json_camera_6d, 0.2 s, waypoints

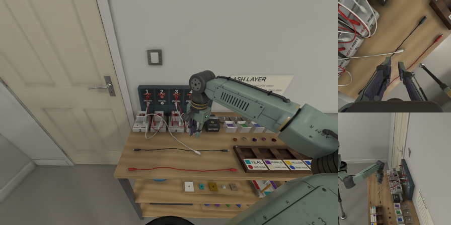R 122 94 547, 3 82 58, 63 43 -64, 18. Base. Camera 1337, 0 -81 -59
{"arm": {"position": [0.122, 0.094, 0.547], "rotation": [0.775, -0.384, 0.502, 0.631, 0.432, -0.644], "gripper": 0.018}, "base": [0.000, 0.000, 0.000]}

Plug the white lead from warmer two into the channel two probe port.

{"arm": {"position": [0.154, 0.113, 0.544], "rotation": [0.960, -0.185, 0.210, 0.278, 0.544, -0.791], "gripper": 0.018}, "base": [0.000, 0.000, 0.000]}
